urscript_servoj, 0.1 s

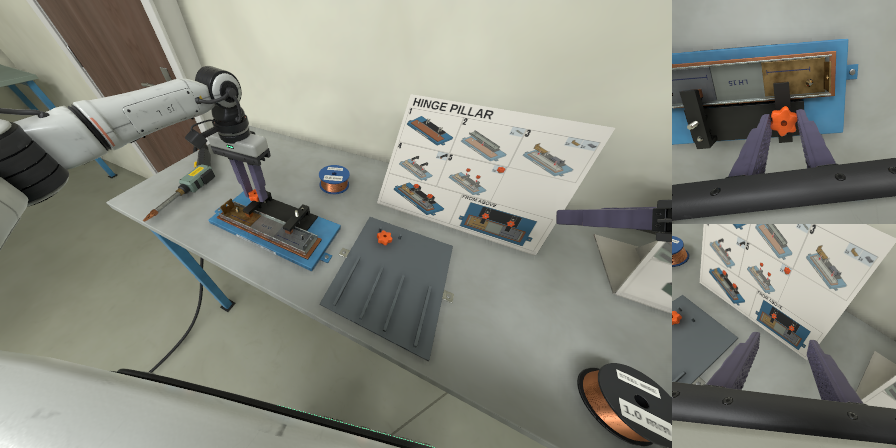R joints 12 72 11 128 -108 77 21, 486 -346 1064, 69 17 -71, 25 -97 1, 68. L joints 89 44 -88 71 -91 91 -165, 565 325 933, 0 0 -100, 20 98 0, 36. Torso joints 366. Base. Head 12 48. Camera 147 16 1333, 66 13 -74, 20 -98 0
servoj([0.2069, 1.2534, 0.1842, 2.2314, -1.8807, 1.3395, 0.3609]) # right
rq_move(120) # right
servoj([1.5549, 0.7661, -1.5359, 1.2358, -1.5925, 1.5883, -2.8788]) # left
rq_move(184) # left
set_torso([0.366])
set_base([0.000, 0.000, 0.0000])
set_head([0.2010, 0.8379])

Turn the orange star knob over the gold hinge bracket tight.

servoj([0.2045, 1.2527, 0.1874, 2.2321, -1.8806, 1.3401, 0.3604]) # right
servoj([1.5547, 0.7694, -1.5358, 1.2422, -1.5924, 1.5882, -2.8760]) # left
rq_move(162) # left
set_base([0.000, 0.000, -0.0003])
set_head([0.1994, 0.8379])
